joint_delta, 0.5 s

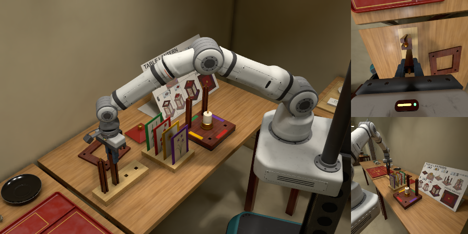R joints -26 55 68 0 57 141, 671 301 162, 0 0 -100, 91 -42 0, 20. Torso joints 590. Base. Camera 151 1284 1193, 22 -76 -61, -96 -28 0

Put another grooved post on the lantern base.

R500424570500506473490 B500500500
